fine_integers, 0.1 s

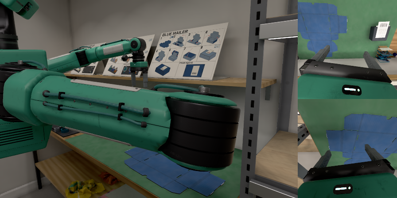R 566 -286 117, 26 11 -96, -41 91 0, 110. L 623 142 352, 0 0 -100, 0 100 0, 110. Base. Camera 73 -781 473, 54 82 -19, 83 -56 -3
56643,-28577,11721,-5940,27962,821,11000,62262,14245,35174,9,-31397,-31,11000,0,0,0

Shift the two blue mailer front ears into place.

54369,-28784,11252,-4061,29870,1142,11000,62271,14257,35185,8,-31399,-8,11000,-4,6,-2
